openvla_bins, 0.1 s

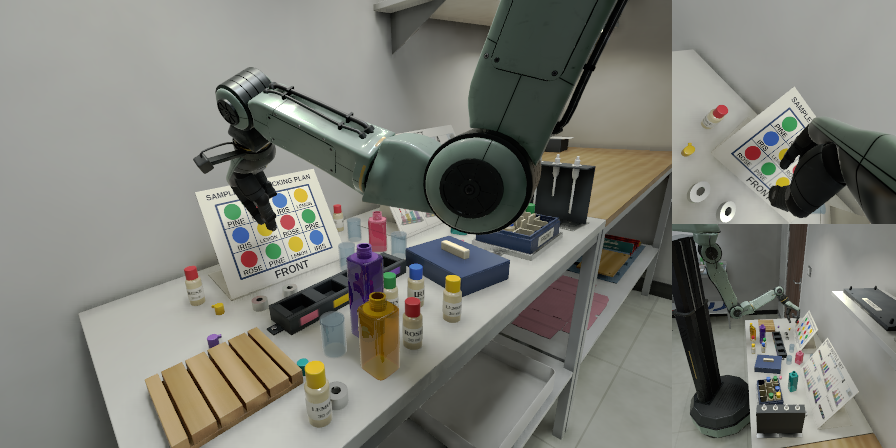R -143 -9 711, 31 83 47, -57 -23 79, 16, tips 20 32 149, 21 81 150, 8 52 89, -13 48 79. Base. Camera 378, -7 -94 -33

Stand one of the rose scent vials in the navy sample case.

109 132 123 127 123 125 34 128 128 128 128 128 128 128 128 128 128 128 128 128 128 128
